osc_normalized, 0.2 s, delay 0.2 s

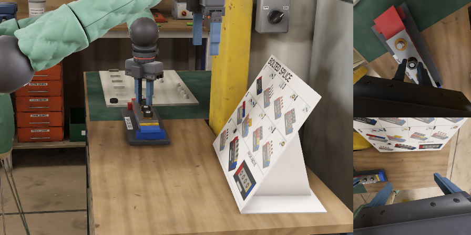R 605 -713 331, 0 0 -100, 0 -100 0, 110. L 561 -291 83, 1 0 -100, 65 -76 0, 28. Camera 164 -1978 581, 27 91 -30, 96 -28 3

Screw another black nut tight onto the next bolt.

[0.000, 0.000, 0.000, 0.000, 0.000, 0.000, -1.00, 0.001, 0.001, -0.002, 0.001, 0.000, -0.325, 1.00]
